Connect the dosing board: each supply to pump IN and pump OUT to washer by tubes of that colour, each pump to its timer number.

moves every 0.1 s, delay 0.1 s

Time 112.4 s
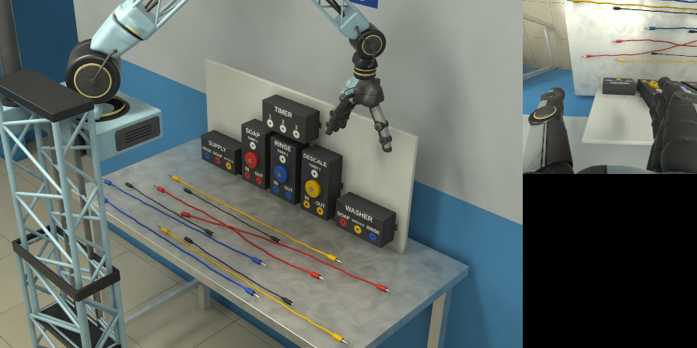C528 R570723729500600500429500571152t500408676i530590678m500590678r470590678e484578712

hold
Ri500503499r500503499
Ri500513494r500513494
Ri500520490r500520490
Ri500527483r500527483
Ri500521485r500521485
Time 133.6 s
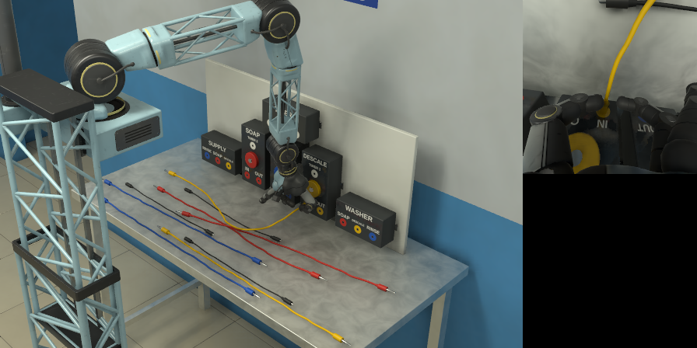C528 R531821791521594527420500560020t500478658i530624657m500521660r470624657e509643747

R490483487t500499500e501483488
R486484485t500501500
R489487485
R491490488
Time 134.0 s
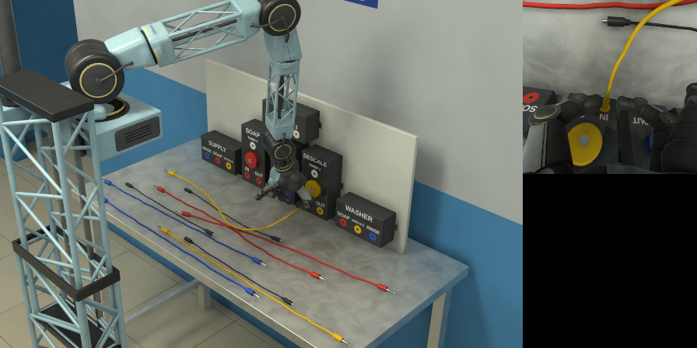C528 R527814785521594527420501560020t500477658i530624657m500520660r470625657e509637743

R495494494
R498498498
hold
hold
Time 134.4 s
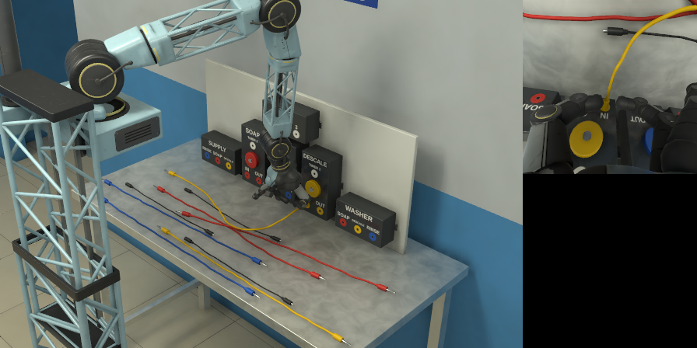C528 R525812783521594527420501560019t500478658i530624657m500520660r470625657e509634740

hold
R500498500500495500500
R500497500500489500500
R501496499500483500500
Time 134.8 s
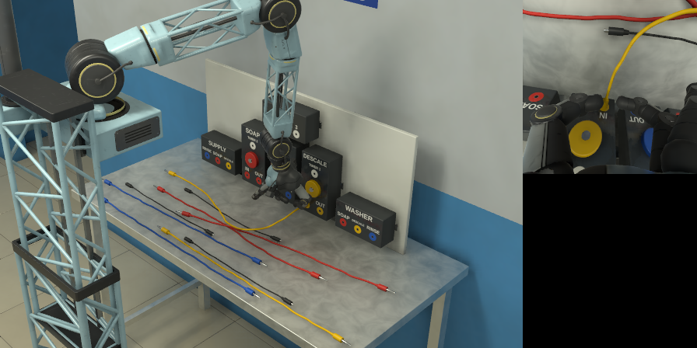C528 R525811783519594528416501554019t500478658i530624657m500520660r470625657e509633738

R499495500500480500500
R486496503500477501500
R471498507499477502500
R455501512497478502500
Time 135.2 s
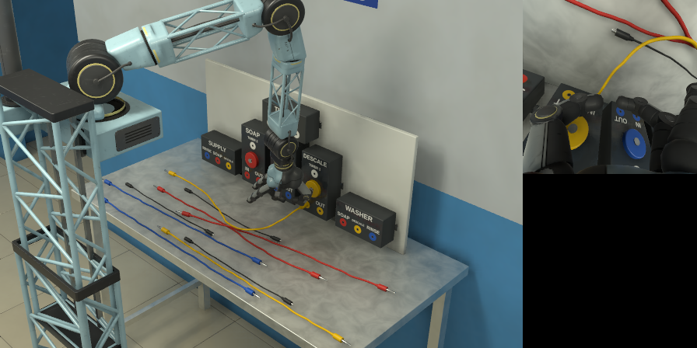C528 R519810784508595532403500524019t500478658i530624657m500520660r470625657e511633733

R446502515496480501500
R440503516496480501500e485497540
R441503516496480502500
R442503515496479502500
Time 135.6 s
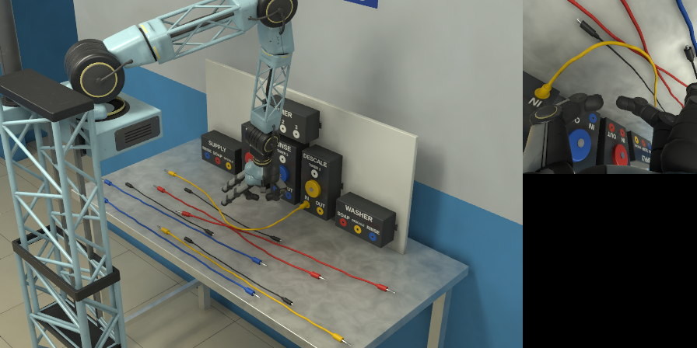C528 R495811790498596527400499494019t500478658i530624657m500520660r470625657e505632749

R442503516495477501500
R441502517495475500500
R441501516495473500500
R444501514496472500500
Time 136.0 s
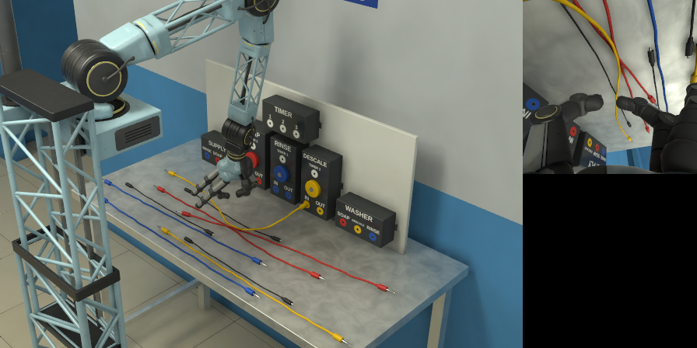C528 R473812796490598520407498464019t500478658i530624657m500520660r470625657e495631766

R447500514496472500500
R448500514496471499500
R449500514496472499500
R452503513496475499500
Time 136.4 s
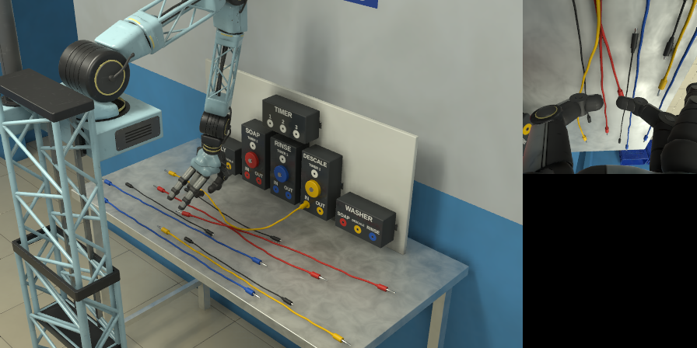C528 R450812801485598509430496429019t500478658i530624657m500520660r470625657e477630787

R461506510497479499500
R477515506498487500500
R491521503499494500500
R499515500
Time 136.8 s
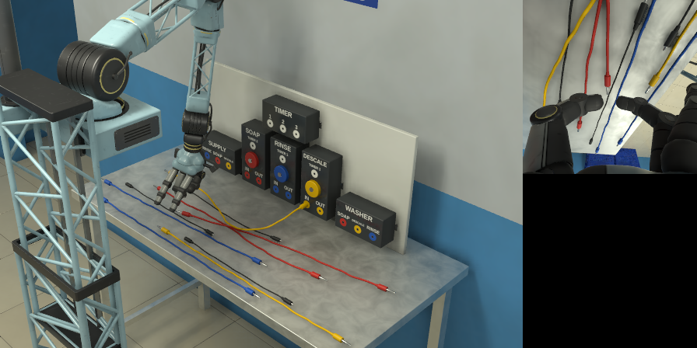C528 R436818805485599501451493413019t500478658i530624657m500520660r470625657e459635802

R500505500
hold
R500500499
hold
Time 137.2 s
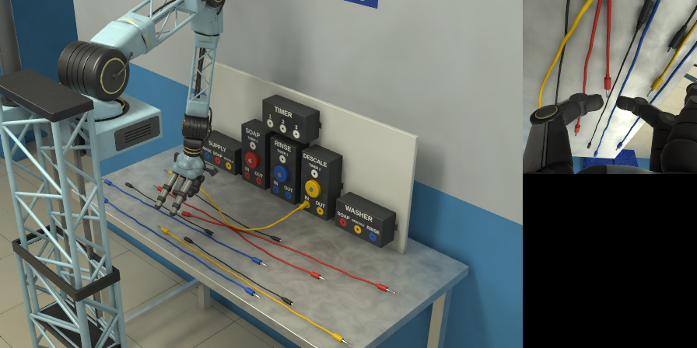C528 R436820805485599501451493413019t500478658i530624657m500520660r470625657e459636803

hold
hold
R502509499
R505519498
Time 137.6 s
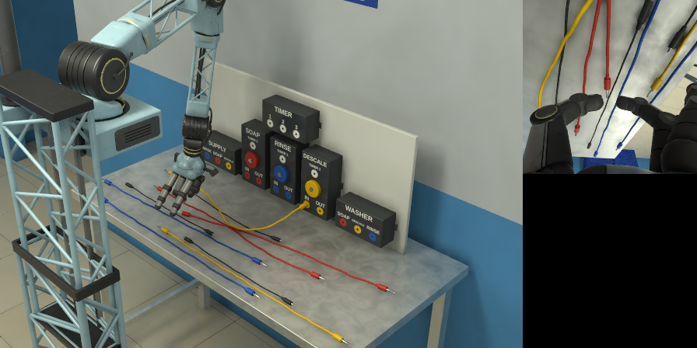C528 R437821805485599501451493413019t500478658i530624657m500520660r470625657e459638803

R507527496500499500500
R507527496
R504523496
R503518498
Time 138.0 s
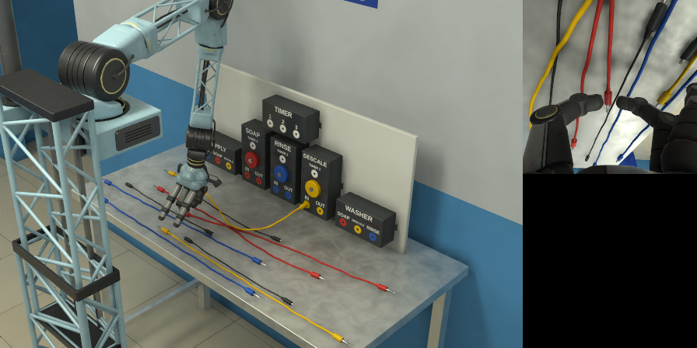C528 R439831803485599501452493413019t500478658i530624657m500520660r470625657e461646803

R502515500
R500514500
R500508500
hold
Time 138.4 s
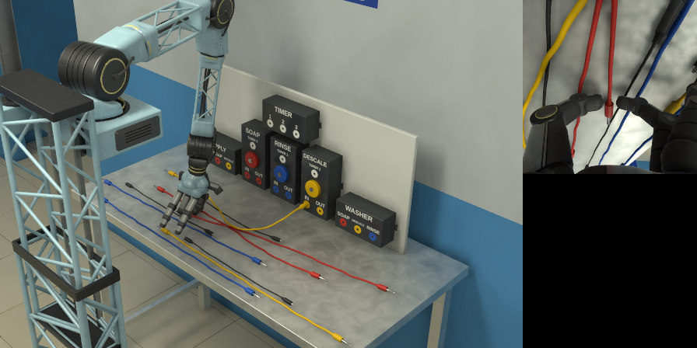C528 R439837803485599501452493413019t500477658i530624657m500520660r470625657e462653804

hold
Rt500501501m500498500
Rt500505501m500495500
Rt500505500m500495500
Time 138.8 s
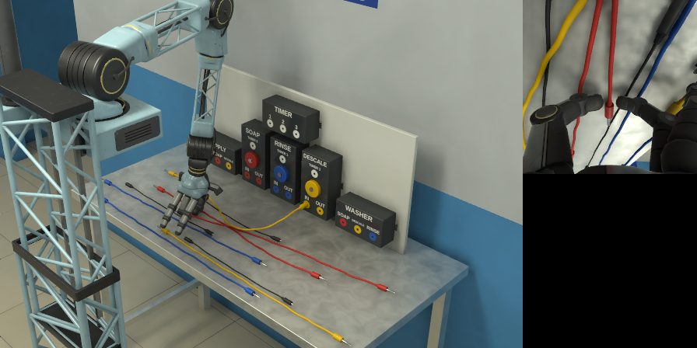C528 R440837803485599501452494413016t500478658i530624657m500518660r470625657e461654805

R499501499t500505500m500495500
R499501499t500504500m500495500
Rt500504500m500495500
Rt500504500m500495500
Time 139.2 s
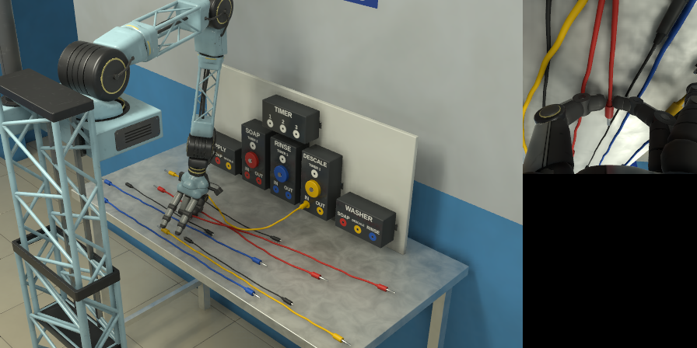C528 R439837803485599501452494413006t500482659i530624657m500512660r470625657e461654805

Rt500505499m500495500
Rt500502499m500499500
Rt500505497i500498502m500493496r500497502
Rt500509494i500493506m500486491r500493506
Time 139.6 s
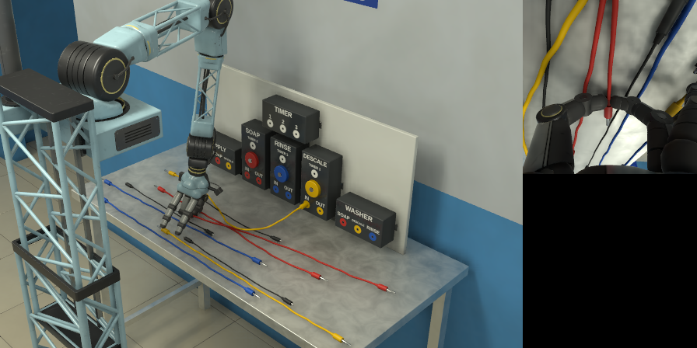C528 R439837803485599501452494413002t500484659i530624658m500510660r470624657e461654805

Rt500513492m500481487r500493506
R499499500t500511493i500492506m500483489r500492506
R500491500t500509495i500492506m500486492r500492506
R500482500t500506497i500492506m500490495r500492506
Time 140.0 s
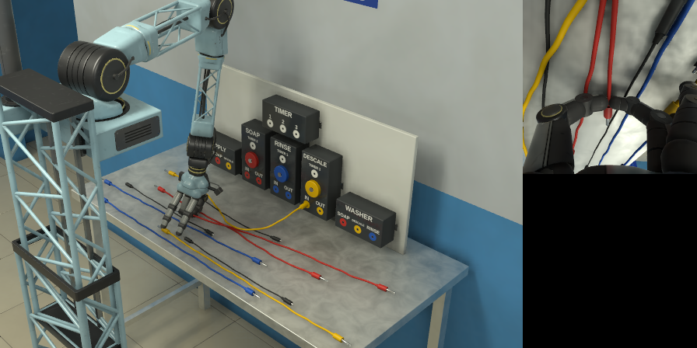C528 R439836803485599501452493413000t500485658i530616664m500509659r470618662e461654804

R500477500t500504498i500492505m500494497r500492505
R499478500t500503499i500497501m500495498r500495503
R500487500i500502498r500501500
Rt500504498i500506496r500504498
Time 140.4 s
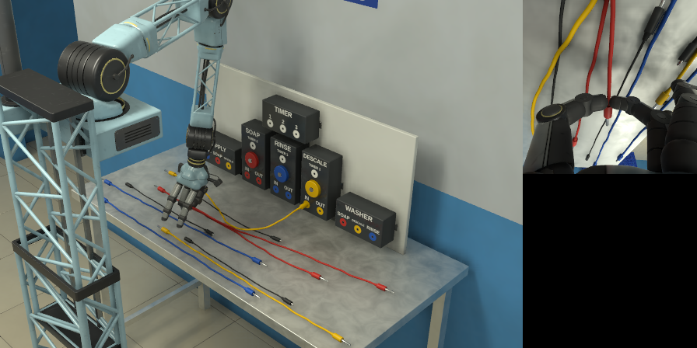C528 R439828803485599501452494413001t500485658i530608669m500509660r470609668e461645803

Ri500505497m500494497r500504498
R500500500i500504498r500502498
hold
Ri500501499r500501499
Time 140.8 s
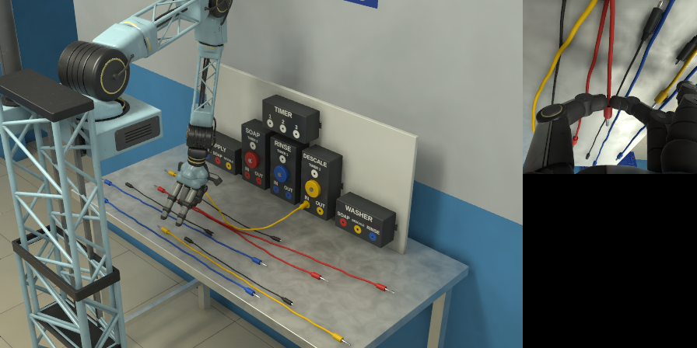C528 R439828803485599501452493413001t500485658i530615665m500509661r470614666e461644803

R500499500r500502499
R500495500500504500500i500501499r500502499
R500491500500510500500i500502498r500502499
R500486499500516500500r500501499
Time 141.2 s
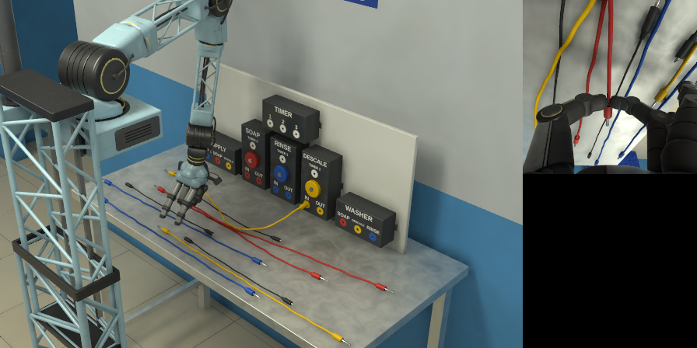C528 R439826803485599502446493416001t500485658i530615664m500509661r470617664e461642803

R501482499500521500500i500502499r500502498
R504482502500525500500r500502498
R508484505500527500500r500501499
R513489509500528499500
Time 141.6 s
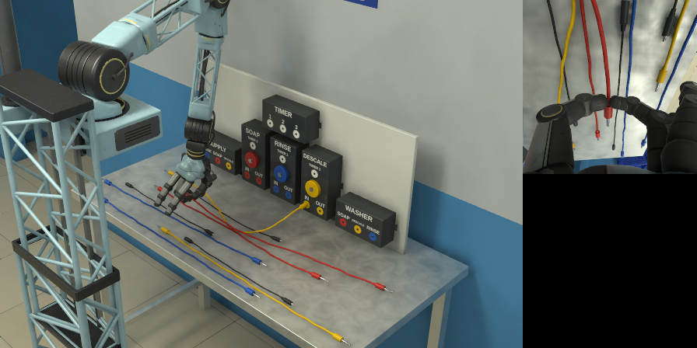C528 R440819804486599506424493436001t500485658i530618663m500509661r470618662e462637801

R517492511500529498500
R517493512500529498500
R517493512500528499500
R518493512500528499500
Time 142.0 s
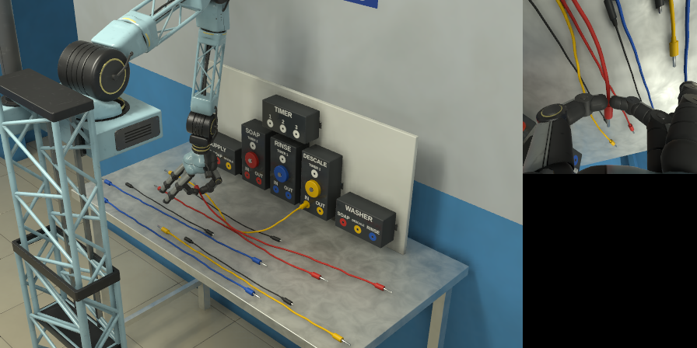C528 R448815809493599511402495478001t500485658i530618663m500509661r470618663e464632798

R519493512500528498500
R518493512500528498500
R517494512500528498500
R519495512499528498500
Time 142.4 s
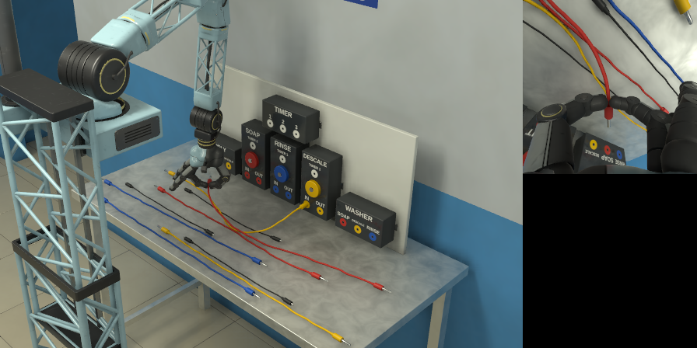C528 R455813814499599513401497515001t500485658i530618663m500509661r470618663e462629798

R523498511499528498500
R530504508500527498500
R537511503500525499500
R538513503500520499500
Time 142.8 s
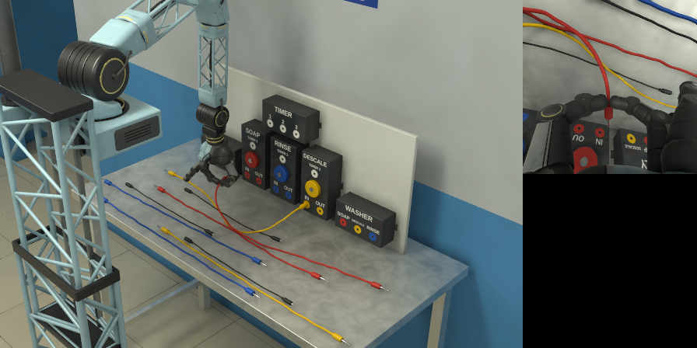C528 R468814818507599511418499557001t500485658i530618663m500509661r470618663e461630799

R533513505499515500500
R525509511499508499500
R518506513
R510503509
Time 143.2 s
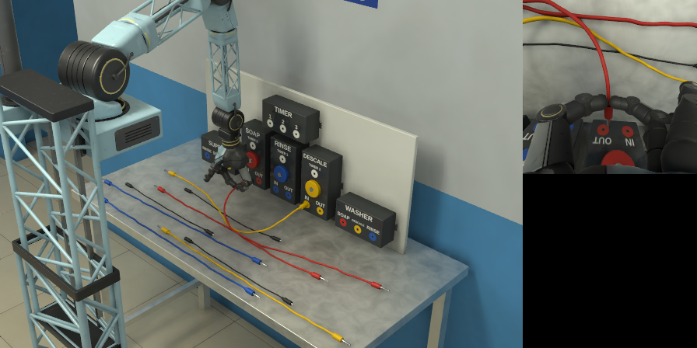C528 R480818822508599509427500568001t500485658i530618663m500509661r470618663e462636800

R505501503501500500500
hold
R500499499
hold
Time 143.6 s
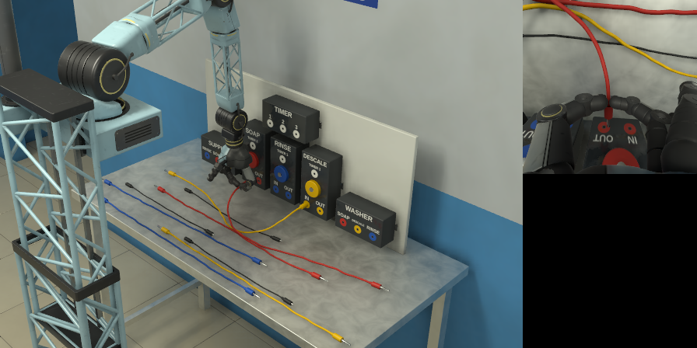C528 R481819823508599509427500568001t500485658i530618663m500509661r470618663e463636800

hold
hold
R503503501500502499500
R506506503501505499500
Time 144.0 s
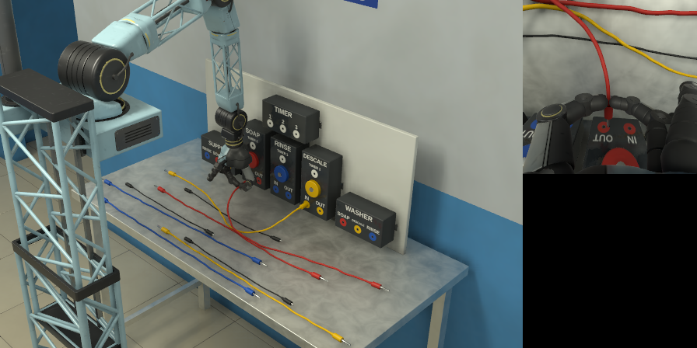C528 R481819823509599509427500569001t500485658i530618663m500509661r470618663e463637800

R507507504501506499500
R507506503501505498500
R506505504
R505504506
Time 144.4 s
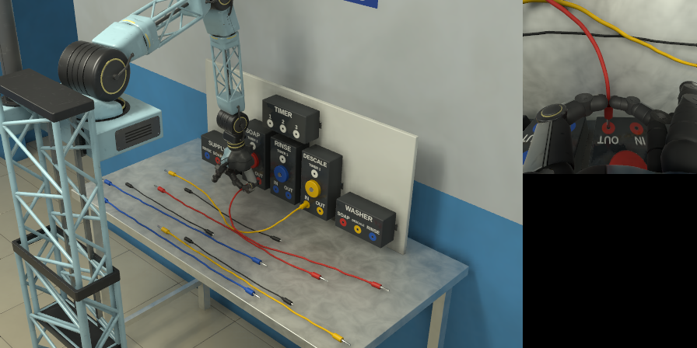C528 R484822824512599510432501574001t500485658i530618663m500509661r470618663e462640801

R506504506
R507505505
R505503504
R502501503
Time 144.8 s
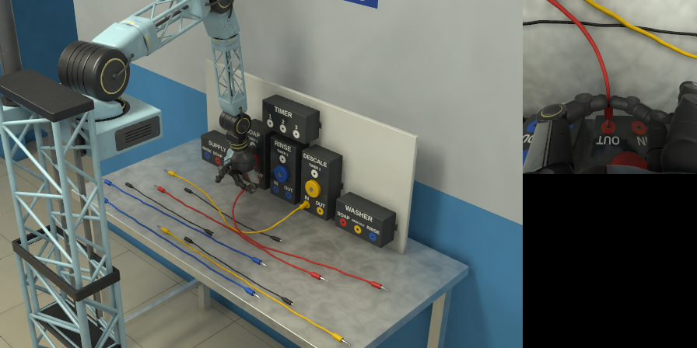C528 R487823827512599510432501573001t500485658i530618663m500509661r470618663e462642802

R501498502501499499500
R501496501
R501494501502499498500
R500494501502498498500
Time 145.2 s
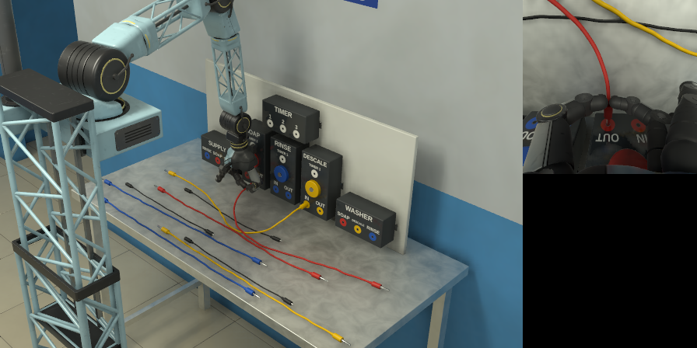C528 R487822828513598512431501573001t500485658i530618663m500509661r470618663e462641802

hold
hold
hold
R503498503503498497500r500499501
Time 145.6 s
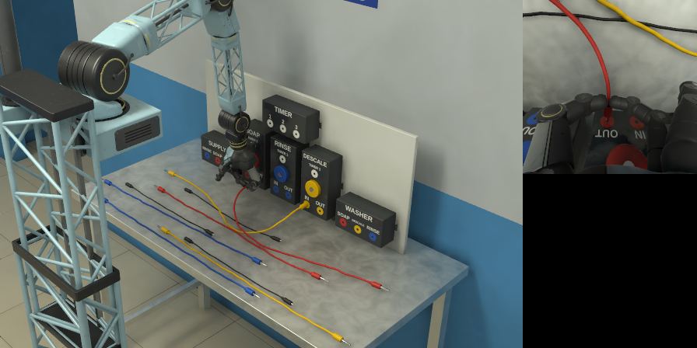C528 R487821828514598513430501572001t500485658i530618663m500509661r470618663e463640801

R506497505506495495500i500499500r500498502e513501491
R508497507507494494500i500499501e517501488
R511497509507494493500i500498501r500498501
R509498510505496495500m500493496r500500499
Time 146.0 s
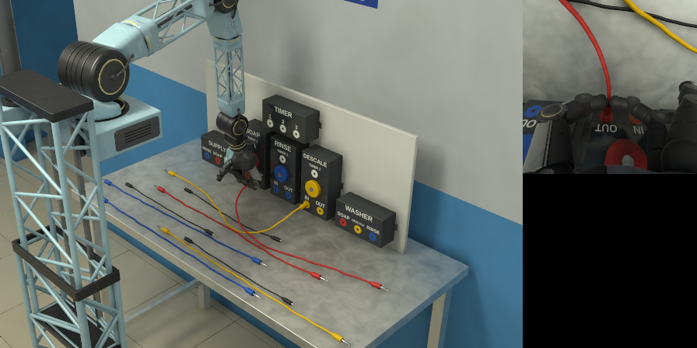C528 R489821829520596522425500566001t500485658i530617664m500509661r470616664e468641798

R511497513504497497500t500505497m500492495r500499500
R513497515i500499500m500491495r500499501
R515497516502499498500t500506497
R512497514t500507497i500500501m500490494
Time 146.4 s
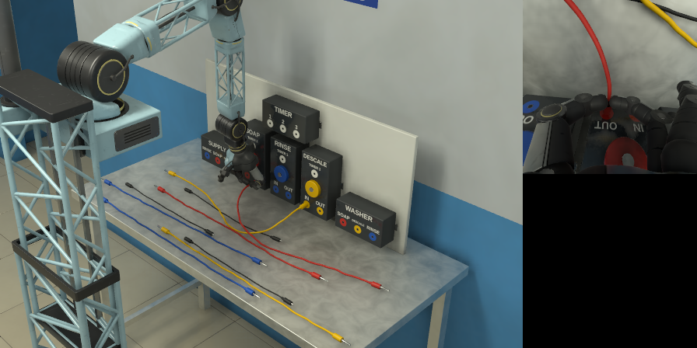C528 R491821831521595525424500565001t500485658i530614665m500509661r470615665e469642797

Ri500500501m500489494
Rt500507496m500488493r500499501
Rt500508496i500500499
Ri500500499m500487492r500498501
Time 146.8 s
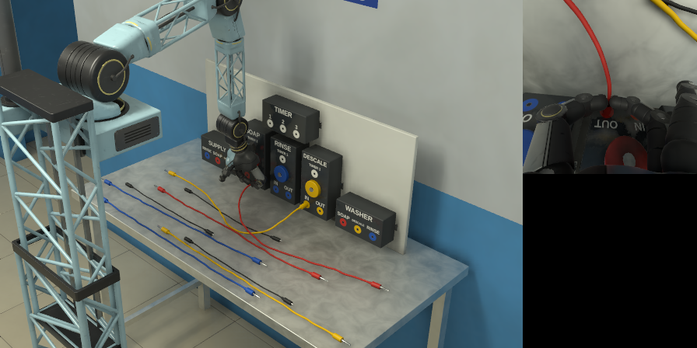C528 R491821831522594525424500565001t500485658i530614666m500509661r470614666e469642797

Rt500509495i500498501m500486491r500499500
hold
R505496506t500505497i500501499m500492494r500504497
R502496503t500498498i500508494m500502497r500509494
R501498502t500493500i500510492m500510499r500510492
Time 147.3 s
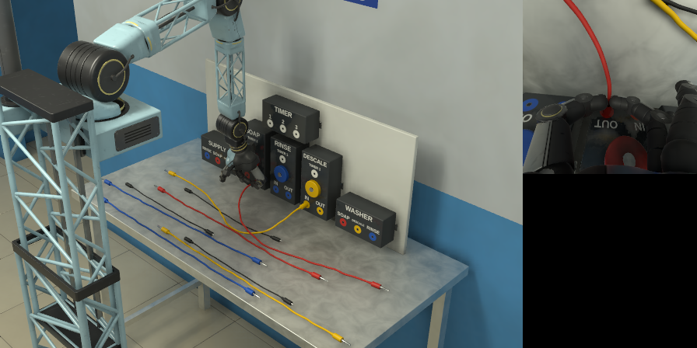C528 R491821831522594525424501565001t500485658i530613665m500509661r470615665e469641797

R501499501t500493500i500508494m500512500r500508494
R501501500t500493501i500506496
R501501499t500494501m500503501
R498496496
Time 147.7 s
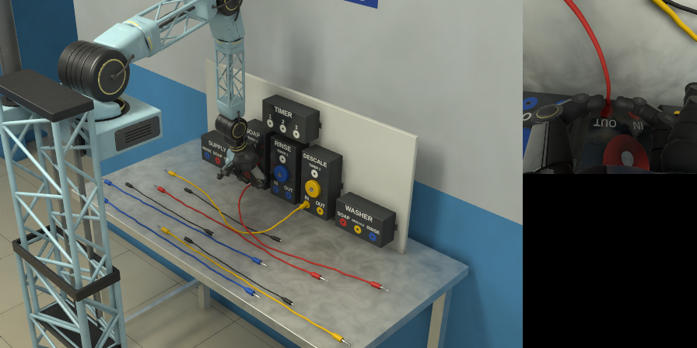C528 R491821831523594526424501565019t500478658i530625657m500520660r470624658e469641797

R494488492t500499500
R489483488t500501500
R487483485i500502498
R487487485
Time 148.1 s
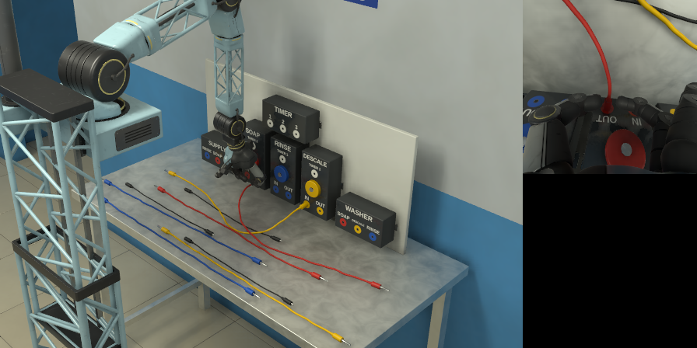C528 R488816827522594526424501565020t500477658i530623659m500520660r470625657e469635796

R491489489e503489494
R495494494e504494495
R499498497i500503497e500497499
hold
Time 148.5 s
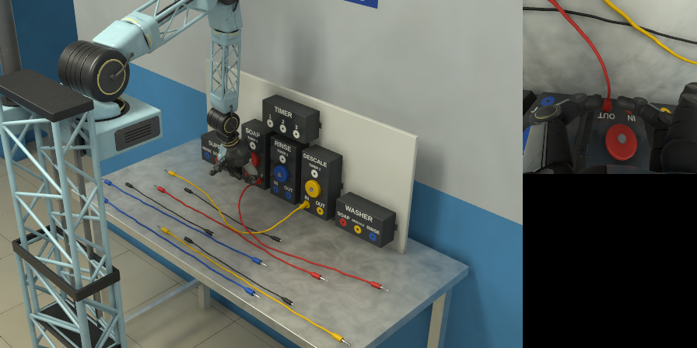C528 R485812823523594526424501565019t500477658i530623659m500520660r470625657e469632794

hold
hold
hold
R500499500500495500500
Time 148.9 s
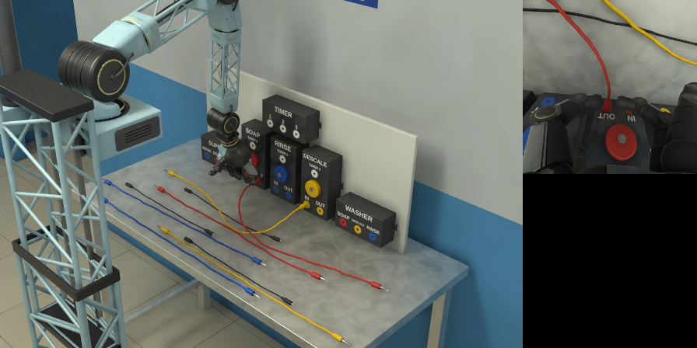C528 R485812823522594526424501565019t500477658i530622659m500520660r470625657e469632794

R500497500500489500500
R501495499500483500500
R499495500500480501500
R486497504499478502500
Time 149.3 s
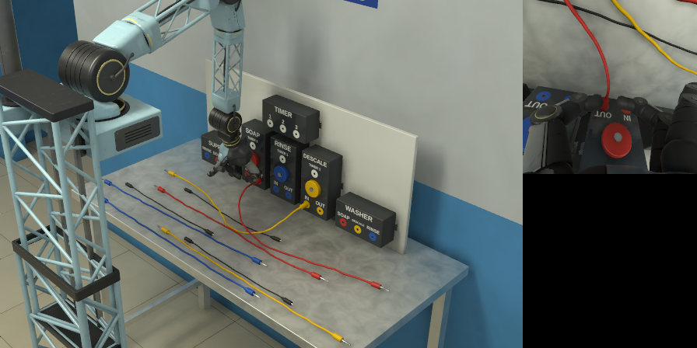C528 R485811823518594529413501550019t500477658i530622659m500520660r470625657e474631790

R472499509498478502500
R457501514497480502500
R447503517496482502500e477501520
R442504519496483502500e472502523
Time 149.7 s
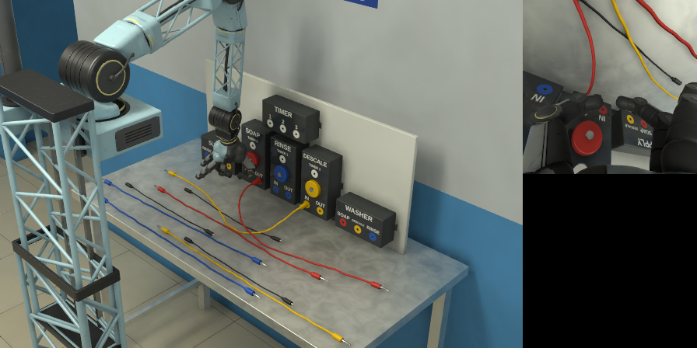C528 R474810827507595530403500524019t500477658i530622659m500520660r470625657e472630791

R442504519496482503500e467502525
R443503519495479502500e465501524
R443502519495477501500e465501522
R444501518495475501500e464501521
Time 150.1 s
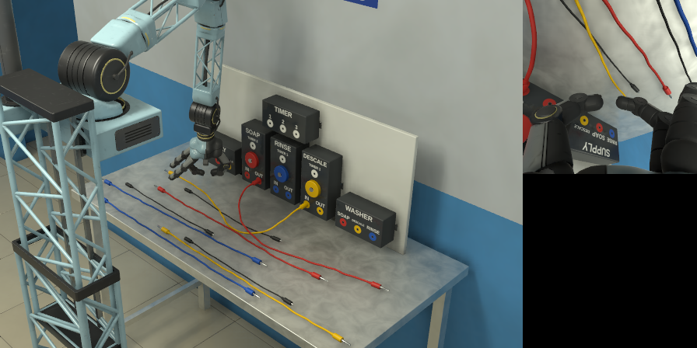C528 R449812834497597524400498497019t500477658i530622659m500520660r470625657e458631802

R446501518495473501500
R448500518495472501500
R450501517495472500500
R455502516496475500500
